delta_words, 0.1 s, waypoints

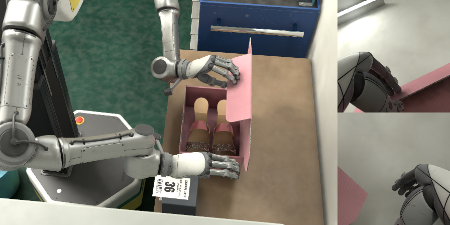R 139 1243 704, 71 70 8, 70 -68 -20, 91, tips 10 -2 134, 25 105 135, 6 104 135, -11 105 131. L 193 1239 1017, 88 32 -34, -33 94 4, 16, tips 16 -35 134, 24 -64 135, 7 -70 137, -12 -70 133. Base. Camera 2315, 0 81 59, 100 0 0

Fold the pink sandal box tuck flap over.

R right 0 tipaway 0 open 1t500500500i500500500m500500500r500500500 L left 5 down 21 near 1 tipleft 1 open 4t500505499i500495500m499501496r501499497 B500500500
